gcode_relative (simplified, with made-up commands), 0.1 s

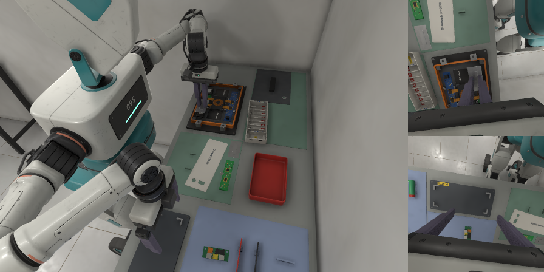R 343 -262 906, 1 0 -100, -3 100 0, 128. L 289 240 870, 0 0 -100, -100 -3 0, 13. Base. Camera 545 -468 1519, -23 62 -75, 96 28 -6

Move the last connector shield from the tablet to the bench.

T2 G91 G1 X2.8 Y-23.1 Z-0.1 A0.0 B0.0 C0.0 S0.0
